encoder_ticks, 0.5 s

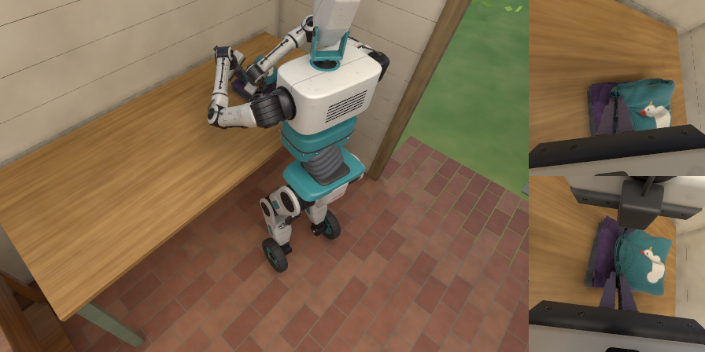R joints 96 -8 -113 88 68 -94 77, 490 -3 75, 52 -39 -76, 21 -81 55, 7. L joints 50 13 -37 80 51 -80 -125, 610 23 74, 32 -48 -82, 21 -80 55, 5. Torso joints 340. Base. Camera -607 686 1053, 50 -34 -79, -54 -84 2
3145,1957,759,3054,2819,975,2925,7,2613,2201,1625,2958,2627,1135,631,5,340,0,0,2048

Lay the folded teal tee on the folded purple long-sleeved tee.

3144,1945,758,3044,2822,969,2922,7,2610,2206,1628,2963,2630,1134,630,0,339,0,0,2048
